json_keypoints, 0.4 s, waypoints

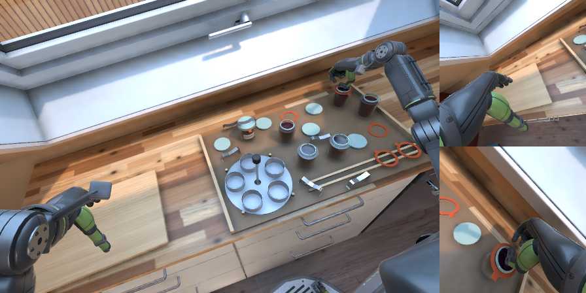R 601 -582 94, 14 1 -99, 99 4 14, 5, tips 17 31 106, 19 59 108, 7 44 68, -10 41 60, -22 41 55. L 463 336 306, 0 0 -100, -100 0 0, 96, tips 15 12 123, 21 -106 124, 4 -106 125, -13 -107 122, -28 -104 102. Base. Camera 149 156 720, 60 -23 -77, -53 -84 -16
{"right": {"points": [584.0, -584.0, 212.3, 588.5, -582.8, 91.8, 613.3, -581.9, 95.3], "thumb": [17.3, 31.1, 106.0], "index": [19.0, 58.8, 107.5], "middle": [6.6, 43.5, 68.0], "ring": [-9.9, 41.0, 60.0], "little": [-21.7, 40.5, 54.8]}, "left": {"points": [463.8, 335.8, 426.4, 405.3, 335.8, 306.6, 521.3, 335.8, 306.2], "thumb": [15.1, 12.0, 123.1], "index": [21.1, -105.6, 124.2], "middle": [4.0, -106.2, 125.3], "ring": [-12.5, -106.9, 121.5], "little": [-28.1, -104.4, 102.2]}, "base": [0.0, 0.0, 0.000]}

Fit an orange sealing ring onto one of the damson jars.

{"right": {"points": [584.2, -584.6, 215.9, 587.5, -583.6, 95.2, 614.4, -582.5, 99.0], "thumb": [17.4, 30.6, 106.2], "index": [18.2, 63.0, 107.4], "middle": [6.6, 43.4, 73.6], "ring": [-9.8, 41.0, 63.2], "little": [-21.7, 40.5, 57.8]}, "left": {"points": [463.7, 335.6, 426.4, 405.2, 335.6, 306.7, 521.2, 335.6, 306.2], "thumb": [15.0, 12.0, 123.1]}, "base": [0.1, 0.1, 0.000]}
